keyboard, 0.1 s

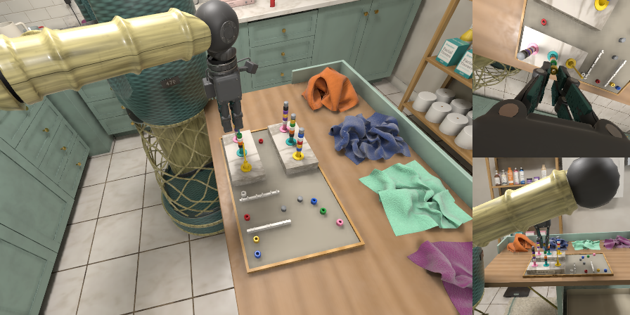R -56 397 477, 0 100 -1, 26 -1 -97, 14. Camera 1383, -8 75 66, 99 11 0

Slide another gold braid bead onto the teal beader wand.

> f6 x14
